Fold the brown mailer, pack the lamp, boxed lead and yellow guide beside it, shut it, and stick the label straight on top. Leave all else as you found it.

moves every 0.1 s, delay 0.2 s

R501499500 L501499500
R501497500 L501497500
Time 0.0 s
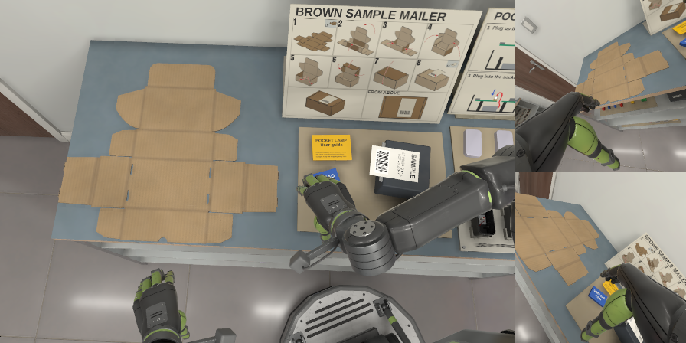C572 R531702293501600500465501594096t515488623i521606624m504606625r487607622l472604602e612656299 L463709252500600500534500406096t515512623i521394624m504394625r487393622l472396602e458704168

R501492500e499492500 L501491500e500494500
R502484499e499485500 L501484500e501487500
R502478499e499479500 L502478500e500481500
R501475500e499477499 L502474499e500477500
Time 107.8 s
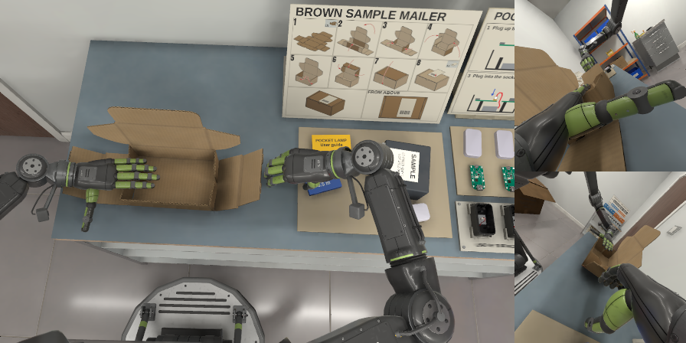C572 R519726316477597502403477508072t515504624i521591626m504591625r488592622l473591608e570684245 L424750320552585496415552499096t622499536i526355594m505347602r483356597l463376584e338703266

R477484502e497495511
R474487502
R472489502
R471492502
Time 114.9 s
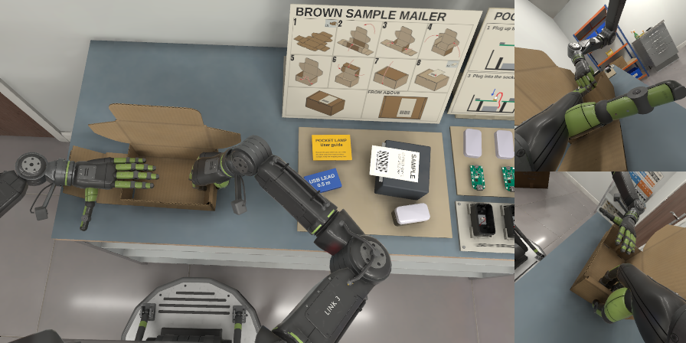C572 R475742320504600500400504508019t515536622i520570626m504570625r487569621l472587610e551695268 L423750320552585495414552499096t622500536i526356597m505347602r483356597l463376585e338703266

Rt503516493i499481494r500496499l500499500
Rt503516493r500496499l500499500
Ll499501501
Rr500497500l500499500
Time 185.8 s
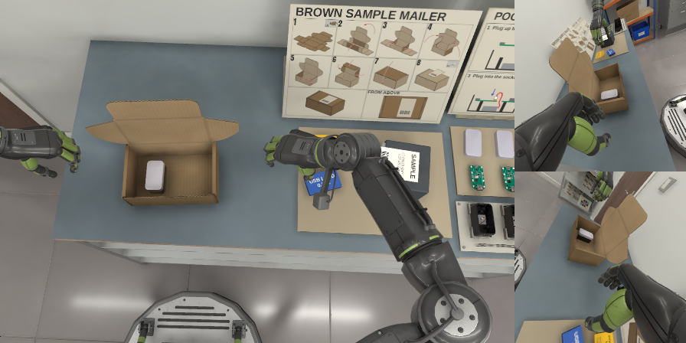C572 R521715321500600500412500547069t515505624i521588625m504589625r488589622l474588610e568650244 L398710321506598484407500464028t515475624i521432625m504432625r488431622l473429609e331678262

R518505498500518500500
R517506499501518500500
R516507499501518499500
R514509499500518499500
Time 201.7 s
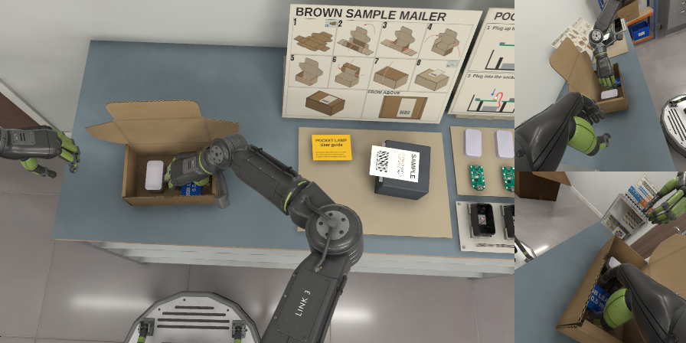C572 R460748322496600500400496496045t516516624i521576625m504576625r488575622l473573609e536672277 L398710321507598484407500464028t515475624i521432625m504432625r488431622l473429609e331679262

Ri500492499
R501499500
R501499504
R501498507
R501499509
R502499509
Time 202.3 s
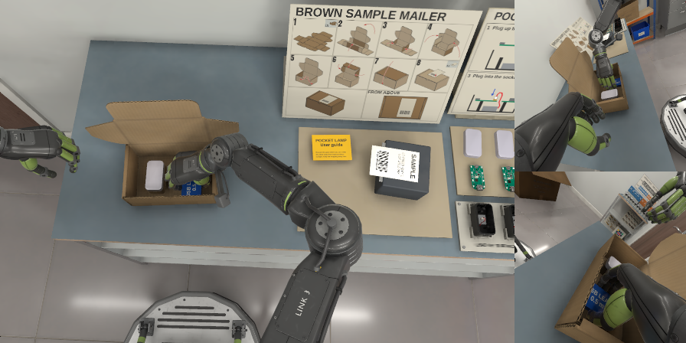C572 R460748323496600500400496496045t516516624i521576625m504575625r488575622l473573609e535672277 L398710321507598484407500464028t515475624i521432625m504432625r488431622l473429609e331679262

R502499505
hold
hold
Rt498514498
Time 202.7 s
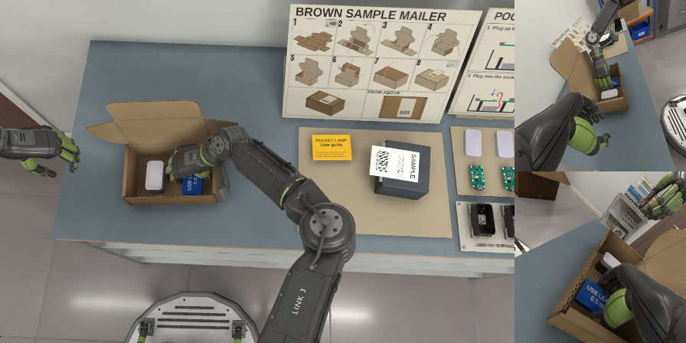C572 R461748327496600499400496496045t516516624i521576625m504575625r488575622l473573609e533673278 L398711322507598484407500464028t515475624i521432625m504432625r488431622l473429609e331679262

R500499499t499513498i500493499
Rt499506500i500497500m500498500r500499500
Rt501500500i500501500m500501500r500501500
Rt501498500i500503500m500503500r500503500l500503500
Rt500496500i500505500m500505500r500505500l500505500
Rt500495500i500506500m500506500r500507500l500512500
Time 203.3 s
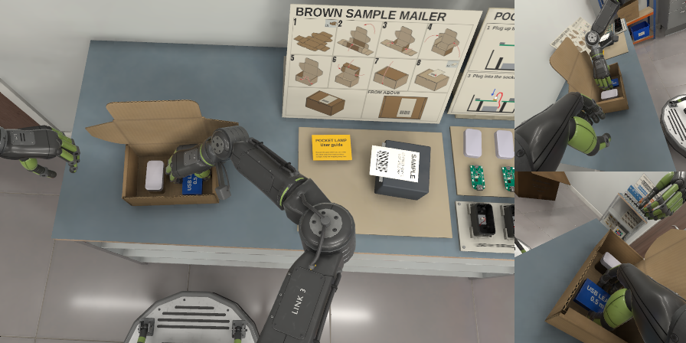C572 R461748326496600500400496496047t515514625i521576625m504576625r488575622l473573609e533673278 L398710321507598484407500464028t515475624i521432625m504432625r488431622l473429609e331679262

Rt499497500i500504500
hold
Rt500501500
R501492499t500501500
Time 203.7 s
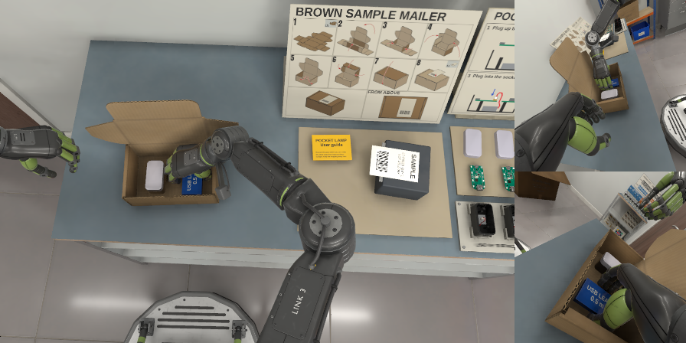C572 R461748327496600500400496496057t515510625i521582625m504582625r488582622l473584609e533673278 L398710321507598484407500464028t515475624i521432625m504432625r488431622l473429609e331679262

R501482499
R501471500
R501464499e505479500
R501462499e504477500
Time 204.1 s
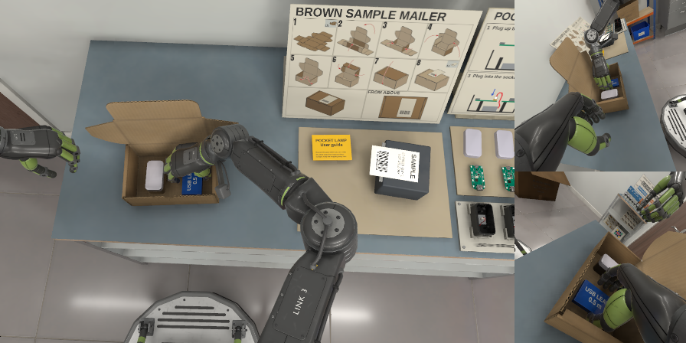C572 R461744326496600500400496496057t515511624i521583625m504583625r488583622l473585609e534672278 L398710322507598484407500464028t515475624i521432625m504432625r488431622l473429609e331679262

R500462499e503478500
R500473499e502488500
R501489499e500496500
R501497499
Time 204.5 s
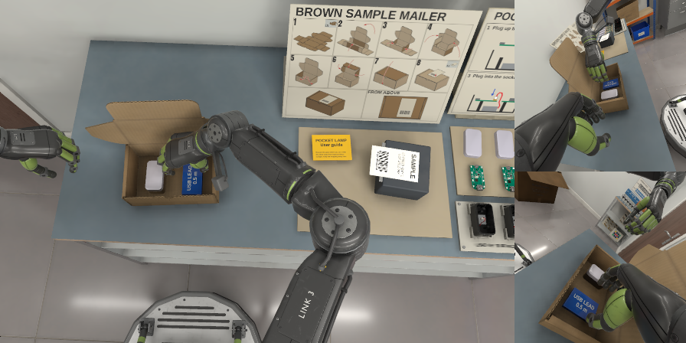C572 R461728327496600500400496496057t515511624i521583625m504583625r488583622l473585609e536662277 L398711321507598484407500464028t515475624i521432625m504432625r488431622l473429609e331678262

hold
hold
hold
R517486497500504500500t500492500i500508500m500508500r500509500l500507499
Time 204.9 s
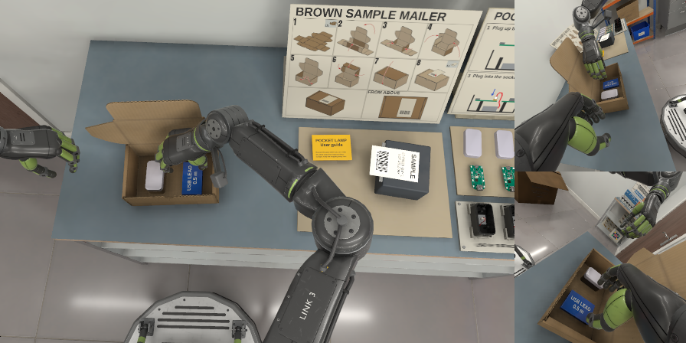C572 R461726327496600500400496496057t515511624i521583625m504583625r488583622l473585609e536661277 L398710321506598484407500464028t515475624i521432625m504432625r488431622l473429609e331678262

R535474496500508499500t500480499i500520500m500520500r500521500l499515496
R547477495500508499500t500478498m500521500r500518500l499515494
R551487494500507500500m500514500l499512494e531492476
R552492494500507500500t500494499i500505499r500506499
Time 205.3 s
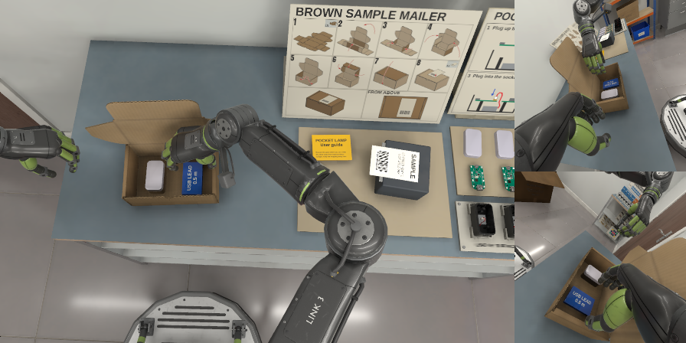C572 R468720326497600500400497502075t515502625i521593626m504592625r487593622l473593608e543657273 L398711322507598484407500464028t515475624i521432625m504432625r488431622l473429609e331678262

R552493495499507499500
R552493495499507498500r500503500
R551494496500508499500e520496477
R548495501500509499500
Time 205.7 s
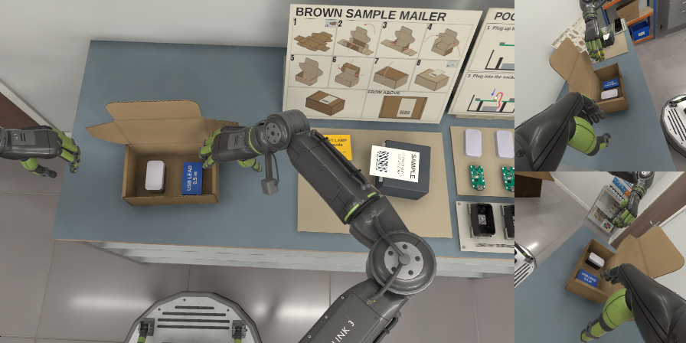C572 R491716324498600500401498513096t515487623i521605625m504606626r487606621l472605602e556655262 L398710321507598484407500464028t515475624i521432625m504432625r488431622l473429609e331679262

R543497506500511499500
R532499507499514499500
R524499509500517499500
R520500511500518500500
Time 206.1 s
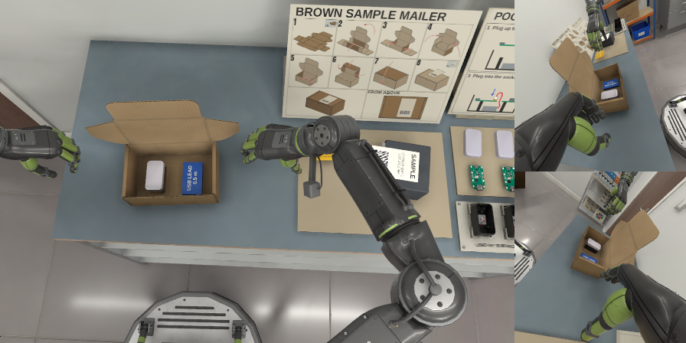C572 R512714325499600500404499527096t515488623i521604625m504606626r487607622l472605602e564655252 L398710321506598484407500464028t515475624i521432625m504432625r488431622l473429609e331679262

R520501511500519500500
R519501513500519500500
R519501514501518500500e500496500
R519501514501518499500
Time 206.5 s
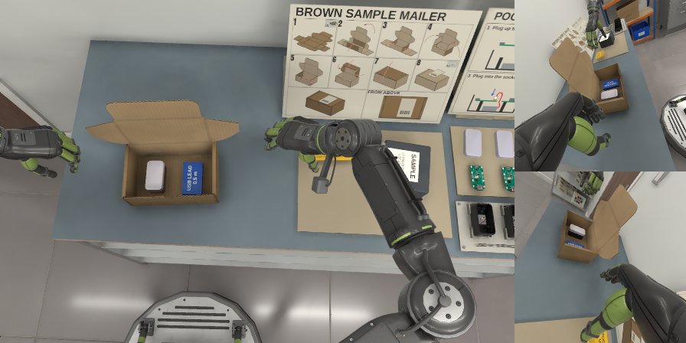C572 R522715330499600499415500552096t515488623i521604625m504606626r487607622l472605602e566655249 L398710321506598484407500464028t515475624i521432625m504432625r488431622l473429609e331679262

R519501515500518499500
R520502515500519500500
R520503515500519500500
R520503514501518500500
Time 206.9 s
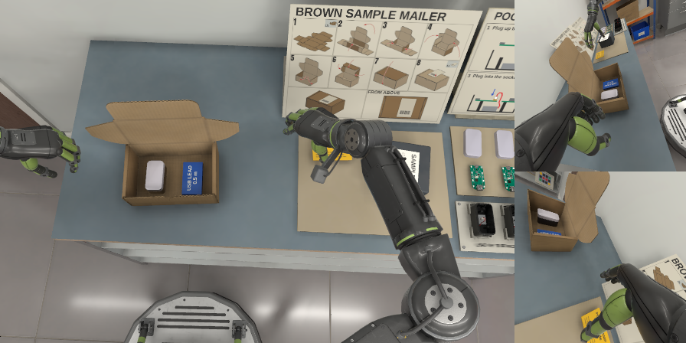C572 R531716336500600499433500574096t515488623i521604625m504606626r487607622l472605602e566654248 L398710321506598484407500464028t515475624i521432625m504432625r488431622l473429609e331679262

R519505513501518499500
R517508511500518499500
R515509509500518500500e495495507
R514511506501518500500
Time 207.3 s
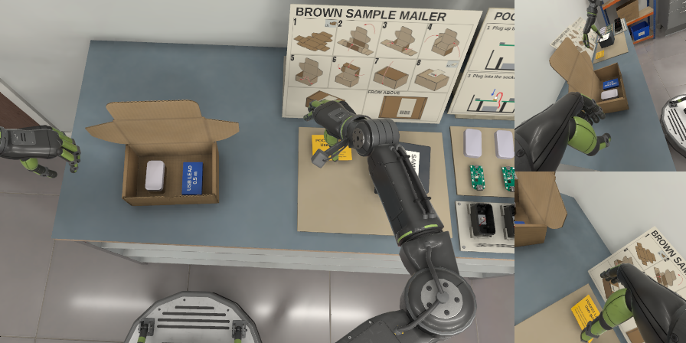C572 R540719343499600500457500590096t515488623i521604625m504606626r487607622l472605602e566653250 L398710321506598484407500464028t515475624i521432625m504432625r488431622l473429609e331679262

R513513504501518499500
R511516502500518500500e497503505
R510516501500517500500e498507503
R506510500500511500500e499507502
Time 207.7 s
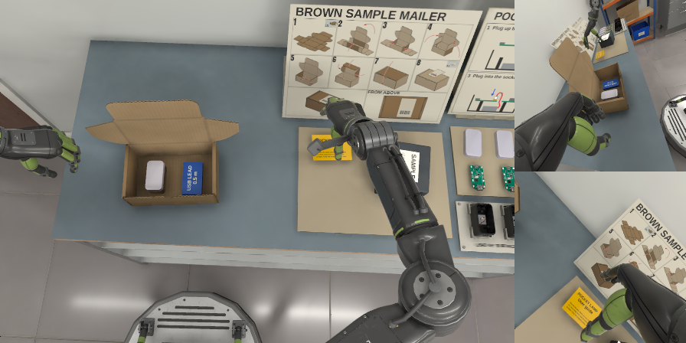C572 R547724347500600500483500599096t515488623i521604625m504606626r487607622l472605602e564652252 L398710321506598484407500464028t515475624i521432625m504432625r488431622l473429609e331679262

hold
R500498499
hold
R499501498t500505502i500495501m500496500r500495500l500496502
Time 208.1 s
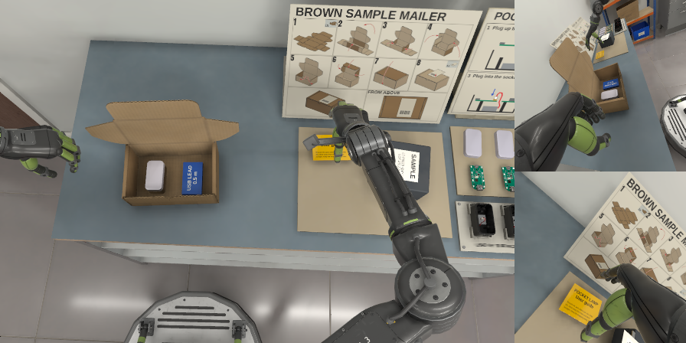C572 R550729347499600500500500600096t515488623i521604625m504606626r487607622l472605602e564654252 L398710321506598484407500464028t515475624i521432625m504432625r488431622l473429609e331678262

R499511498501501499500i500495501
R499522498i500497500m500496500r500496500
R498526499t500506501i500502499m500495500r500496500
R499526499t500505500r500496500l501492504
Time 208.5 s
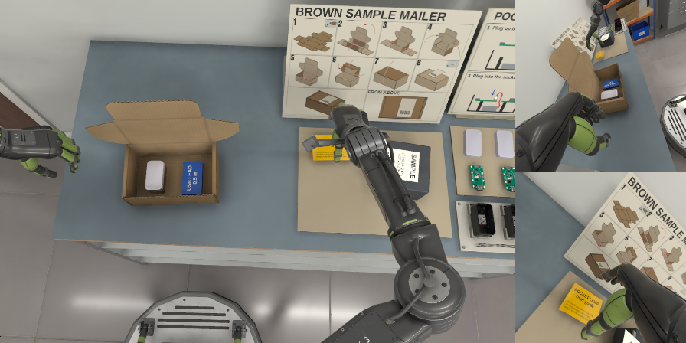C572 R550731347500600500500500600094t515491624i521597627m504603625r487603622l472602603e564655253 L398710321506598484407500464028t515475624i521432625m504432625r488431622l473429609e331679262

R500523499t500504500m500495500r500496500l501481506
R500519499t500503500i501509498m500495500r500496500
R499512499t500504500m500495500r500496500
R499507499t500504500m500495500r500496500l500496500
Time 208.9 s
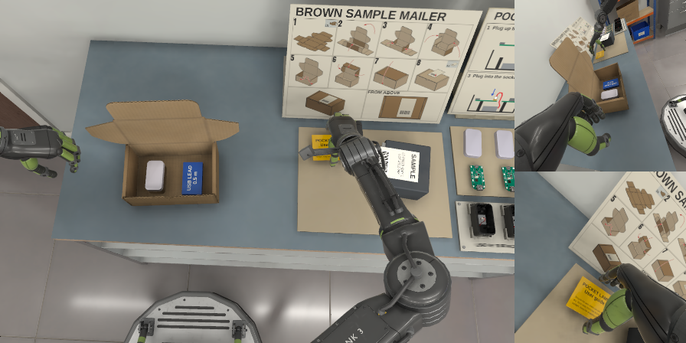C572 R549743347500600500500500600084t515497625i520595627m504597625r488598622l473592608e562660255 L398710322506598484407500464028t515475624i521432625m504432625r488431622l473429609e331679262

Rt500504500i500504499m500495500r500495500l500497500
Rt500504500m500495500r500495500l500497500
Rm500495500r500495500l500496500
Rt500504500m500495500r500495500
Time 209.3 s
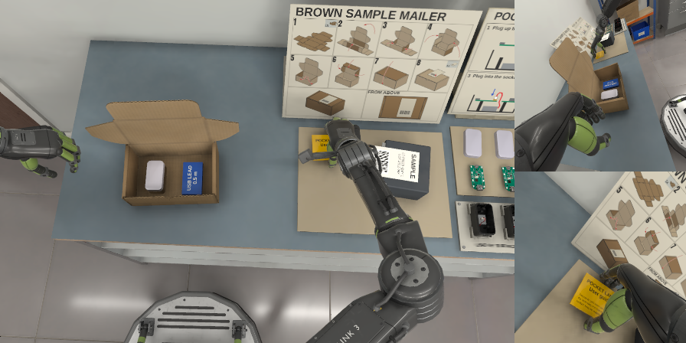C572 R549748347500600500501500600080t515502625i521602625m504591625r488593622l473581609e561662256 L398710321506598484407500464028t515475624i521432625m504432625r488431622l473429609e331679262

Rm500495500r500495500l500497500
Ri500498501m500499500r500502500l499511500
Rt500508500i500495501m500499499l499515499
Rt500514500i500492502m500497499
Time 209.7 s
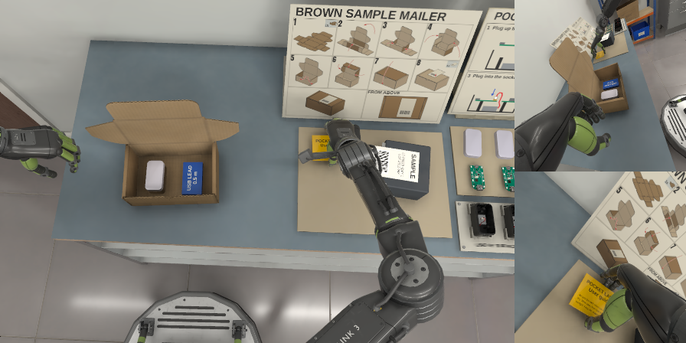C572 R549747347500600500501500600076t516504625i521604625m504587626r488586622l473577609e561662256 L398710321506598484407500464028t515475624i521432625m504432625r488431622l473429609e331679262

hold
Ri500498500m501492499r500499500l501500500
Rt499510499m501490499
hold
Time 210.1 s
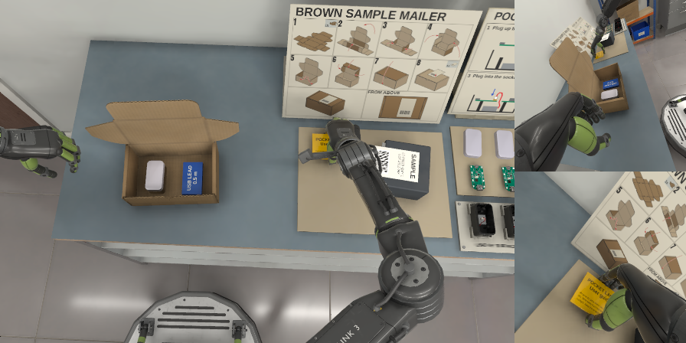C572 R549747347500600500501500600067t516509625i521593628m503589625r488590622l472592608e561662256 L398710321506598484407500464028t515475624i521432625m504432625r488431622l473429609e331679262

R499499498
R498499498t499512499r500499500l500499500
hold
hold
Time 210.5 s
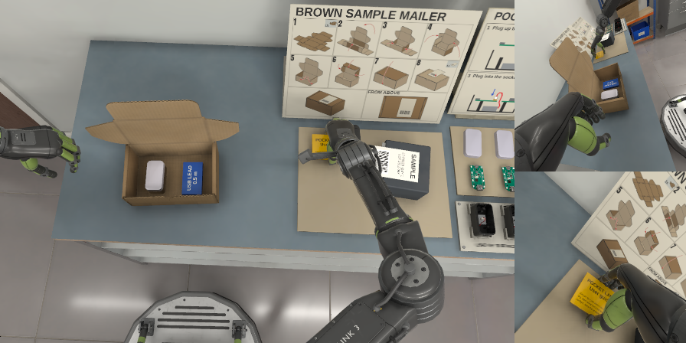C572 R549747347500600500501500600067t516508624i521591628m504588625r488589622l473591609e561662256 L398710321506598484407500464028t515475624i521432625m504432625r488431622l473429609e331679262

R499488499500498500500e500492501
R498476499500495500500e504488496
R497469498500489500500
R496468497500484500500
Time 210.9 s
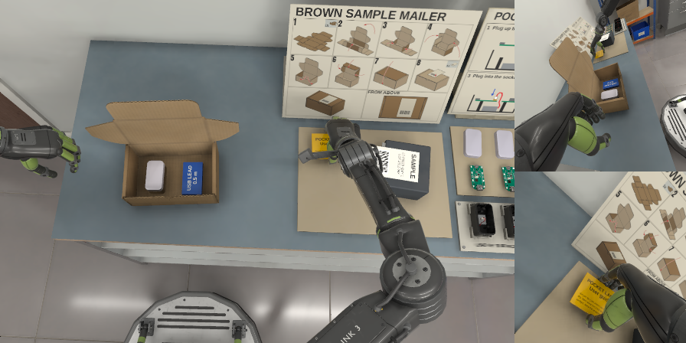C572 R549744347500600500498500600066t516508624i521591628m504588625r488589622l473590609e561661256 L398710322506598484407500464028t515475624i521432625m504432625r488431622l473429609e331679262

R496467497500482500500
R494468497500481500500
R492473495499481500500
R489479493499481499500
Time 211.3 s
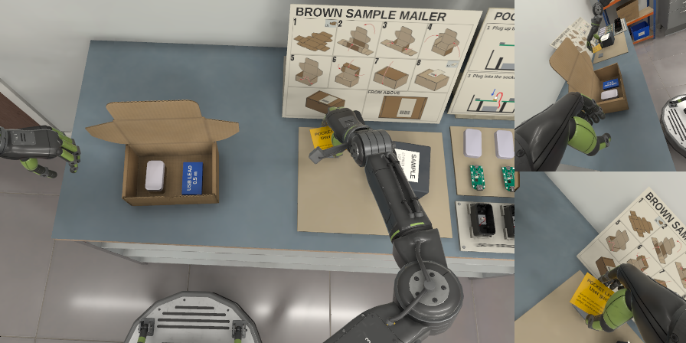C572 R547730346500600501475499597066t516508624i521591628m504588625r488589622l473590609e564658252 L398710321506598484407500464028t515475624i521432625m504432625r488431622l473429609e331679262

R487484490500481500500
R484487487500481500500
R480491485500481500500
R477494483500481500500e500499499
